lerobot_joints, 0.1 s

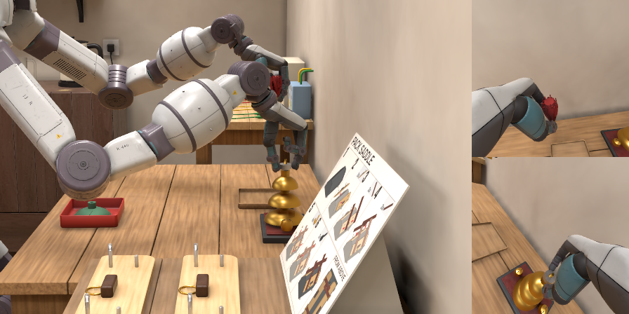R joints 59 21 -19 93 29 -82 3, 832 -192 179, 0 -2 -100, 95 30 -1, 18, tips 21 31 153, 23 85 154, 9 54 83. L joints 71 31 -31 95 43 -76 46, 859 142 305, 5 -40 -91, -100 -9 -1, 0, tips 22 -44 152, 24 -74 154, 9 -56 78. Torso joints 467. Base. Camera 492 -1942 590, 12 97 -22, 99 -12 0
{"right_j1.pos": 59.0, "right_j2.pos": 21.4, "right_j3.pos": -19.3, "right_j4.pos": 93.2, "right_j5.pos": 28.9, "right_j6.pos": -82.0, "right_j7.pos": 3.3, "right_grip.pos": 15, "right_thumb_x.pos": 20.7, "right_thumb_y.pos": 31.1, "right_thumb_z.pos": 152.7, "right_index_x.pos": 22.6, "right_index_y.pos": 85.1, "right_index_z.pos": 154.2, "right_middle_x.pos": 9.0, "right_middle_y.pos": 54.2, "right_middle_z.pos": 83.2, "left_j1.pos": 70.8, "left_j2.pos": 31.1, "left_j3.pos": -31.5, "left_j4.pos": 95.5, "left_j5.pos": 43.1, "left_j6.pos": -76.1, "left_j7.pos": 46.3, "left_grip.pos": 0, "left_thumb_x.pos": 21.7, "left_thumb_y.pos": -44.4, "left_thumb_z.pos": 152.3, "left_index_x.pos": 24.0, "left_index_y.pos": -73.8, "left_index_z.pos": 153.8, "left_middle_x.pos": 8.7, "left_middle_y.pos": -56.0, "left_middle_z.pos": 78.5, "t1.pos": 466.5, "forward.pos": 0.0, "left.pos": 0.0, "turn_left.pos": 0.0}

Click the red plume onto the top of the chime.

{"right_j1.pos": 63.1, "right_j2.pos": 24.4, "right_j3.pos": -20.6, "right_j4.pos": 85.5, "right_j5.pos": 50.5, "right_j6.pos": -80.8, "right_j7.pos": -24.0, "right_grip.pos": 16, "right_thumb_x.pos": 20.9, "right_thumb_y.pos": 30.6, "right_thumb_z.pos": 152.7, "right_index_x.pos": 22.6, "right_index_y.pos": 86.1, "right_index_z.pos": 154.2, "right_middle_x.pos": 8.5, "right_middle_y.pos": 54.2, "right_middle_z.pos": 91.4, "left_j1.pos": 70.8, "left_j2.pos": 31.0, "left_j3.pos": -31.5, "left_j4.pos": 95.4, "left_j5.pos": 43.1, "left_j6.pos": -76.1, "left_j7.pos": 46.3, "left_grip.pos": 0, "left_thumb_x.pos": 25.1, "left_thumb_y.pos": -64.5, "left_thumb_z.pos": 145.2, "left_index_x.pos": 27.0, "left_index_y.pos": -54.8, "left_index_z.pos": 147.0, "left_middle_x.pos": 8.7, "left_middle_y.pos": -56.1, "left_middle_z.pos": 78.5, "t1.pos": 466.5, "forward.pos": -0.1, "left.pos": 0.0, "turn_left.pos": 0.0}
